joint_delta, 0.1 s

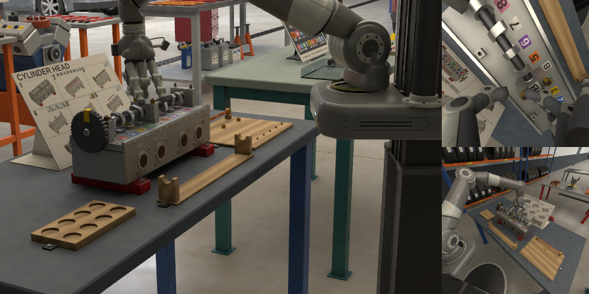R joints -15 57 -64 84 26 89 162, 625 -233 197, -3 4 -100, -45 89 5, 28, tips 0 -24 158, 30 125 157, 0 27 162, -30 122 159. Torso joints 806. Base. Camera 323 1647 614, 4 -96 -29, -100 -4 -1

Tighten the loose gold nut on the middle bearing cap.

R491453548524462458329493t500499500m500492497r500503497 B501500503
